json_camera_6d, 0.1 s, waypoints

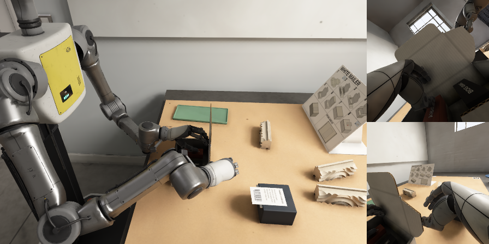R 127 157 910, 8 18 98, 96 -27 -2, 26, tips 15 29 134, 25 71 135, 7 72 135, -11 72 131. L 69 106 1118, 76 57 32, -65 59 48, 44, tips 14 -25 133, 25 -85 136, 7 -86 135, -11 -86 132. Base. Camera 805, -2 -83 -56
{"right": {"position": [0.127, 0.157, 0.910], "rotation": [-0.263, -0.945, 0.195, 0.962, -0.273, -0.024], "gripper": 0.026, "thumb": [0.015, 0.029, 0.134], "index": [0.025, 0.071, 0.135], "middle": [0.007, 0.072, 0.135], "ring": [-0.011, 0.072, 0.131]}, "left": {"position": [0.069, 0.106, 1.118], "rotation": [-0.086, 0.565, -0.820, -0.650, 0.592, 0.476], "gripper": 0.044, "thumb": [0.014, -0.025, 0.133], "index": [0.025, -0.085, 0.136], "middle": [0.007, -0.086, 0.135], "ring": [-0.011, -0.086, 0.132]}, "base": [0.000, 0.000, 0.000]}

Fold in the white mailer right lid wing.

{"right": {"position": [0.105, 0.156, 0.915], "rotation": [-0.260, -0.945, 0.201, 0.962, -0.270, -0.028], "gripper": 0.026, "thumb": [0.014, 0.030, 0.134], "index": [0.025, 0.071, 0.136], "middle": [0.007, 0.072, 0.135], "ring": [-0.011, 0.072, 0.131]}, "left": {"position": [0.071, 0.112, 1.122], "rotation": [-0.086, 0.564, -0.821, -0.650, 0.593, 0.475], "gripper": 0.069, "thumb": [0.011, 0.000, 0.133], "index": [0.025, -0.085, 0.136], "middle": [0.007, -0.086, 0.135], "ring": [-0.011, -0.085, 0.132]}, "base": [0.001, 0.000, 0.000]}
